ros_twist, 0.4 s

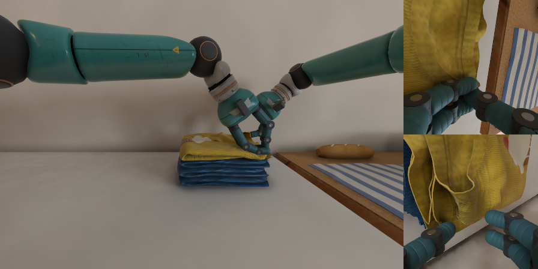R 694 -117 902, 5 73 -68, -8 69 72, 30, tips 0 -24 145, 12 23 146, -12 22 146. L 555 -143 885, 13 -60 -79, 7 -79 61, 0, tips 0 2 143, 12 -2 145, -12 -2 145. Base. Head 0 10. Camera 189 0 976, 99 0 -17, 0 -100 0

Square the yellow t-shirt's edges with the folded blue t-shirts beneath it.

right_twist: {linear: {x: 0.001, y: 0.001, z: -0.009}, angular: {x: 0.00, y: 0.00, z: 0.00}}
right_gripper: {position: 0.029}
right_thumb: {thumb_x: 0.000, thumb_y: 0.000, thumb_z: 0.000}
right_index: {index_x: 0.000, index_y: 0.000, index_z: 0.000}
right_middle: {middle_x: 0.000, middle_y: 0.000, middle_z: 0.000}
left_twist: {linear: {x: 0.000, y: 0.000, z: 0.000}, angular: {x: 0.00, y: 0.00, z: 0.00}}
left_gripper: {position: 0.000}
left_thumb: {thumb_x: 0.000, thumb_y: 0.000, thumb_z: 0.000}
left_index: {index_x: 0.000, index_y: 0.000, index_z: 0.000}
left_middle: {middle_x: 0.000, middle_y: 0.000, middle_z: 0.000}
cmd_vel: {linear: {x: 0.000, y: 0.000}, angular: {z: 0.000}}
head: {pan: 0.00, tilt: 0.00}
